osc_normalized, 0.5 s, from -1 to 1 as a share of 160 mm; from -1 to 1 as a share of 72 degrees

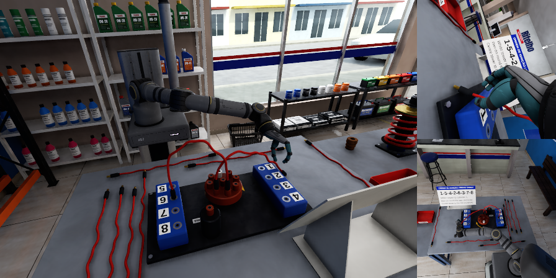R 498 486 79, 43 -17 -88, 81 50 30, 28, tips 13 19 104, 18 60 105, 3 60 105. Base. Camera 1049 84 531, -85 19 -48, 25 97 -5

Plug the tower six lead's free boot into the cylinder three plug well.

[0.017, 0.048, -0.117, -0.022, -0.004, 0.055, 0.30, 0.000, 0.000, 0.000, 0.000, 0.000, 0.000, 0.000, 0.000, 0.000, 0.000, 0.000, 0.000]
